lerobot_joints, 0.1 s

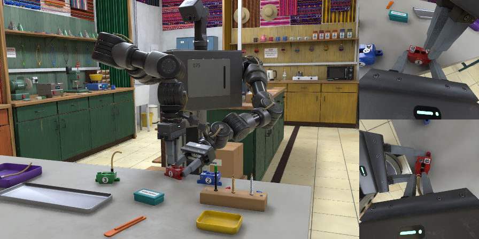R joints 108 42 -118 98 -72 10 -77, 536 -347 52, 0 0 -100, 66 -75 0, 16. L joints 59 -15 -79 58 -19 -13 -123, 551 -334 18, 30 -86 -40, -94 -33 0, 54. Torso joints 699. Camera 1556 -756 347, -91 39 -15, 40 92 -2
{"right_j1.pos": 107.6, "right_j2.pos": 42.0, "right_j3.pos": -118.1, "right_j4.pos": 98.1, "right_j5.pos": -72.2, "right_j6.pos": 10.3, "right_j7.pos": -76.9, "right_grip.pos": 14, "left_j1.pos": 58.8, "left_j2.pos": -15.3, "left_j3.pos": -79.2, "left_j4.pos": 58.2, "left_j5.pos": -19.0, "left_j6.pos": -13.1, "left_j7.pos": -123.2, "left_grip.pos": 49, "t1.pos": 699.3}

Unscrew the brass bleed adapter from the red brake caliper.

{"right_j1.pos": 107.6, "right_j2.pos": 42.0, "right_j3.pos": -118.1, "right_j4.pos": 98.2, "right_j5.pos": -72.4, "right_j6.pos": 10.4, "right_j7.pos": -46.8, "right_grip.pos": 14, "left_j1.pos": 58.8, "left_j2.pos": -15.3, "left_j3.pos": -79.1, "left_j4.pos": 58.3, "left_j5.pos": -19.2, "left_j6.pos": -13.2, "left_j7.pos": -123.1, "left_grip.pos": 40, "t1.pos": 698.4}
